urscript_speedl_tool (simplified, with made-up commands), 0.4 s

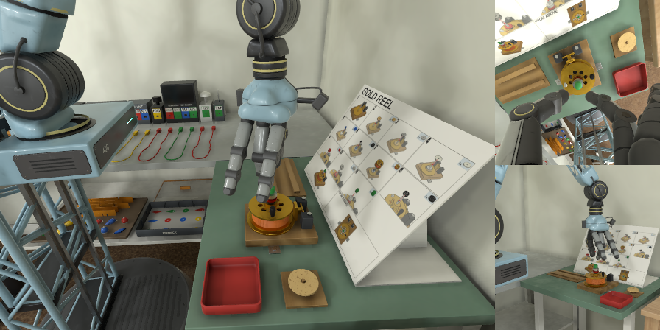R 38 257 474, 1 100 0, -40 0 -91, 29, tips 0 -28 175, 30 125 157, 0 25 178, -30 125 157. Camera 420, -2 47 88, 100 4 0

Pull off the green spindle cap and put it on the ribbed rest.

speedl(in_tool([0.001, 0.000, 0.032, 0.00, 0.00, 0.00]), a=5)
rq_move(214)
set_thumb([0.000, 0.010, -0.001])
set_index([0.000, -0.002, 0.001])
set_middle([0.000, -0.015, -0.003])
set_ring([0.000, -0.002, 0.001])
